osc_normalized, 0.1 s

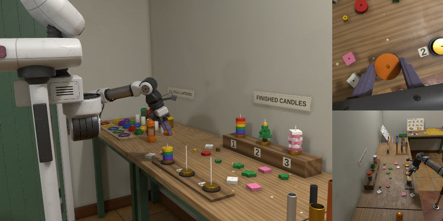R 614 158 160, 37 0 -93, 1 -100 0, 46. Base. Camera 161 -1128 483, 32 93 -17, 94 -33 -3

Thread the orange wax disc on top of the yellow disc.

[-0.011, -0.001, -0.020, 0.000, 0.000, 0.000, 0.26, 0.000, 0.000, 0.000]
